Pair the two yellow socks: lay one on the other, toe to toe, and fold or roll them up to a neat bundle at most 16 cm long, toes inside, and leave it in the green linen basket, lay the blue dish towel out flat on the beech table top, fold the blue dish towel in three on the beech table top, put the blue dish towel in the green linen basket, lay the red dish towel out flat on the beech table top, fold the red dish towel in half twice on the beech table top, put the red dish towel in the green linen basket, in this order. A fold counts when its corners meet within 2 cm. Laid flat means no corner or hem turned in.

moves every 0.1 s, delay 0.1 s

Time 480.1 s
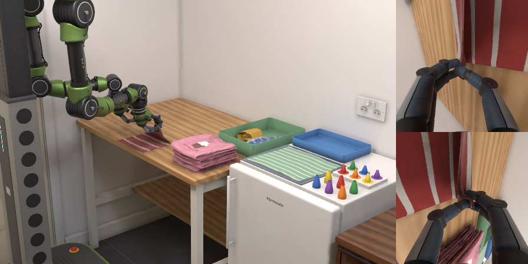C519 R444723883548569554546428552000t500507640i512515648m488521644e378665790 L418723918565569532438572470000t500497642i512488646m488488646e311665879

R484512487 L483512488
R494504495t500506497m500499500
hold
hold
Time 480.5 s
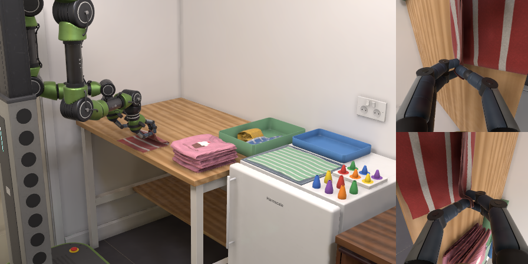C519 R441726880548569554546428552000t500507640i512515648m488523645e376665787 L414726915565569532438572470000t500497642i512488646m488488646e307665878

hold
hold
hold
R499498499 L499498499
R499498499
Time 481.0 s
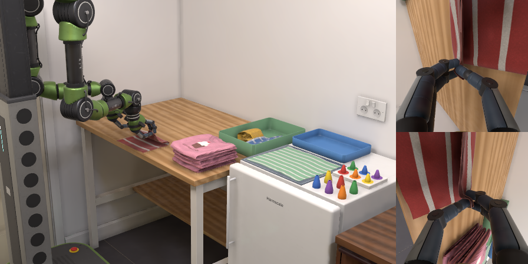C519 R440726880548569554546428552000t500507640i512515648m488523645e376665786 L414726915565569532438572470000t500497642i512488646m488488646e307665878

hold
hold
R494505493501499500500 L494505493500499499500
R490511487502499499500 L489511486501498498500
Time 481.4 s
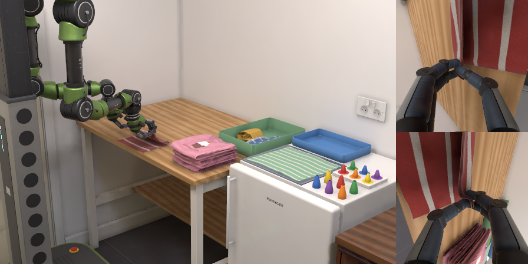C519 R440726880548569554546428552000t500507640i512515648m488523645e376665786 L413726915565569532438572470000t500497642i512488646m488488646e306664878

R486516481503499498500 L484516480501498497500
R485517479504498497500 L483518477502498496500
R484518479504498497500 L482518477502498496500
R485517480503498498500 L483518478502498496500
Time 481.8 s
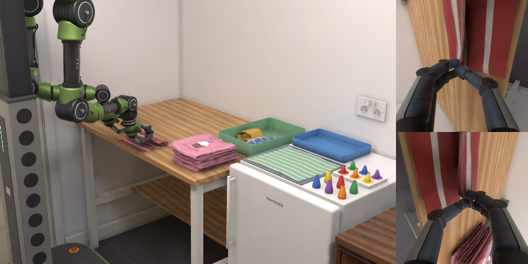C519 R436732874549566557543425550000t500507640i512515648m488523645e371664779 L409732908566566535441575469000t500497642i512488646m488488646e299664877

R489513486 L488512484
R494507492501499499500 L493507491
hold
hold
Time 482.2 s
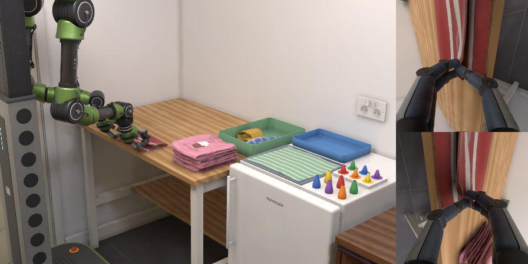C519 R433735870549564559541424549000t500507640i512515648m488523645e369663775 L406735904567564537443577470000t500497642i512488646m488488646e296663877

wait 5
R500500500
hold
hold
hold
R499498500t500503498i500484494m500498500 L499498499t500479485i500522490m500522490
R499497500t500493502i500490496m500495501 L499497499t500494494i500513495m500513495
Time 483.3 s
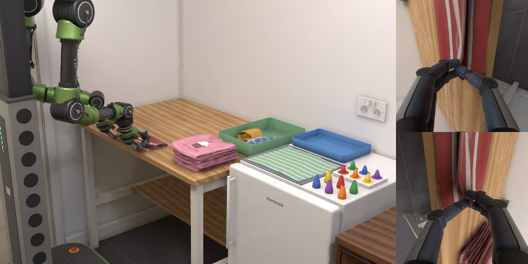C519 R433735870549564559541424550000t500507640i512515648m488523645e369663775 L406735904567564536443577470000t500497642i512488646m488488646e296663877

R498496499t500481505i500497498m500493502 L498496499t500512501i500502499m500502499
R497496497t500478505i500500498m500493501 L497496498t500518503i500497501m500497501
R494496493t500478505i500502499m500495501 L492496496t500519503m500496501
R490495488t500489501i500503500 L487495493i500495501
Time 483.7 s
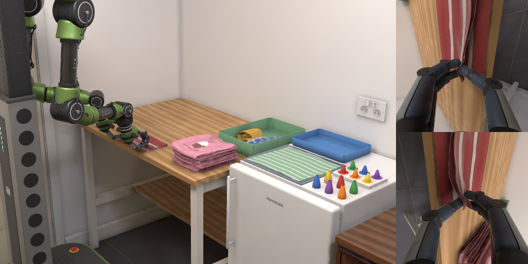C519 R433734870549565559541424550008t500490645i512513646m488517646e369663774 L405734904567564536443577470004t500509644i512488646m488488646e295663877

R484490481t500497500 L478490488t500505501i500498501
R481483477500501501500 L474483486499499501500t500499500i500499500
R487473483496507505500 L481474492496496506500t500498500
R498466494491513509500 L495467502493492511500
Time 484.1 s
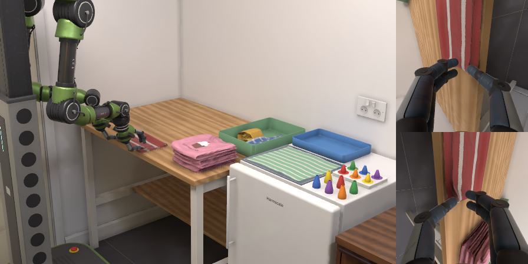C519 R428731864549565558542424549015t500483645i512515647m488515647e365661768 L399731900567565536443576469015t500517645i512485647m488485647e288661877

R507462503487517513500 L507462510490489515500
R512463507486518514500 L512463514489488517500
R510472506490514511500 L510472511492490513500
R506483504494508506500
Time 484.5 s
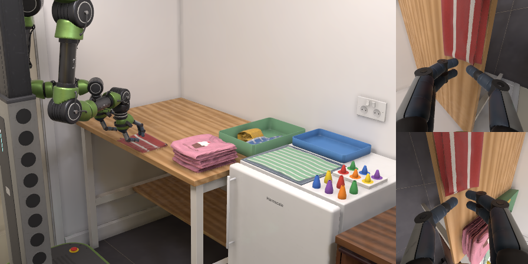C519 R430720864548578541560437549014t500484645i512515647m488515647e371663777 L399720903552578536437563455014t500516645i512485647m488485647e298664877

hold
L499497500
hold
L500499500
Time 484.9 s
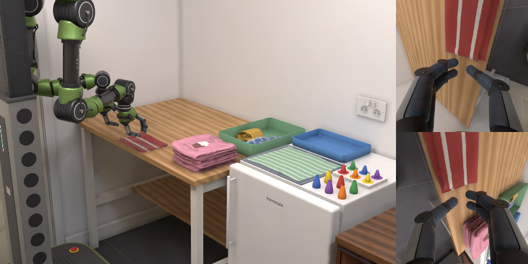C519 R431717864547581536564441549014t500484645i512515647m488515647e372664779 L400717904547581536436559451014t500516645i512485647m488485647e301664877

L502505500498498502500t500509500i500492500m500492500
L505515498494493506500i500491500m500491500
L508524497491489509500
R499500499 L509530496489486511500i500496500
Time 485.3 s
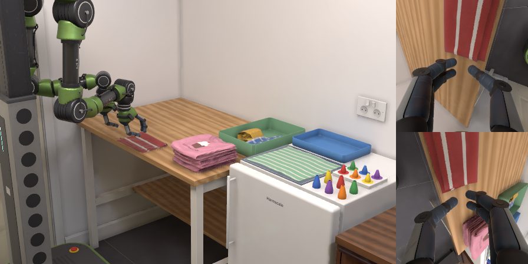C519 R431717865547581536564441549014t500484645i512515647m488515647e372664779 L401720904543584535436555447028t500523645i512478647m488478647e305664878

L510532496488485512500
L510532496488484512500
L508526497490487510500
L505516498
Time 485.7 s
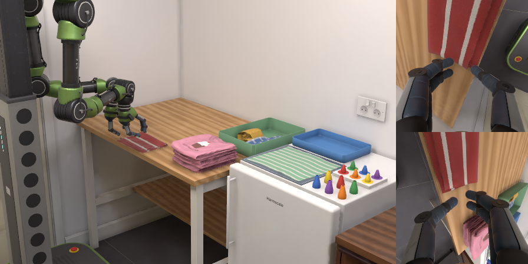C519 R431717864547581536564441549014t500484645i512515647m488515647e372664779 L404730903526592529440539430032t500525645i512476647m488476647e318665881

hold
L499502499
hold
hold
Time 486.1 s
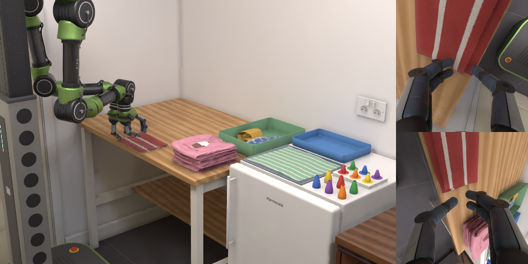C519 R431717864547581536564441549014t500484645i512515647m488515647e372664779 L405733902521594527442534426032t500525645i512476647m488476647e320664881

L501504501495499503500
L502509502490499507500
L503512503487499510500
L502512502486500511500
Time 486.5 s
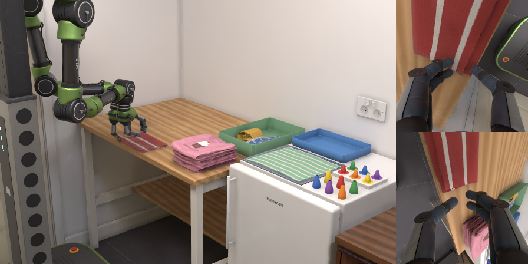C519 R431717864547581536564441549014t500484645i512515647m488515647e372664779 L405735902517596521441527424032t500525645i512476647m488476647e325664883

L501508502490500508500
hold
hold
hold
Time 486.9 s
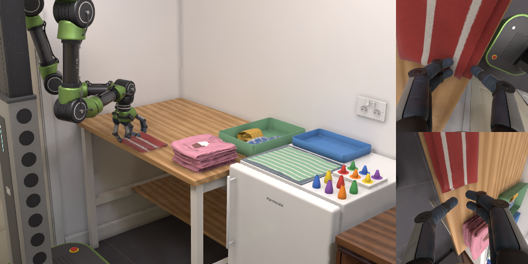C519 R431717864547581536564441549014t500484645i512515647m488515647e372664779 L406738903508599511440513422031t500524645i512476647m488476647e331663885

Lt500501501
hold
L499502499t500501501i500501500m500501500
L498503499502500499500t500488496i500510497m500511497
L497504498t500476490i500520493m500521493
